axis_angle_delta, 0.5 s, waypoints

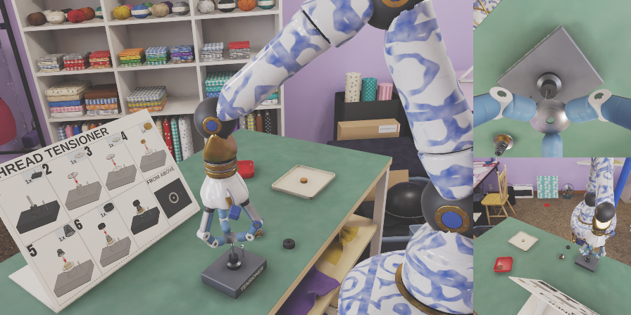R 444 67 93, -2 -1 -100, 99 17 -2, 28, tips 0 -23 132, 18 10 132, -19 11 132. Base. Camera 125 623 565, 42 -81 -42, -90 -43 -7

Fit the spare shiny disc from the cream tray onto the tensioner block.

position: -0.2 -0.1 -1.2; rotation: 0.70 -0.71 0.08 0.2; gripper: 1.4; thumb: 0.0 0.2 -0.1; index: -0.2 -0.1 -0.2; middle: 0.3 -0.2 -0.2
base: 0.0 0.0 0.0
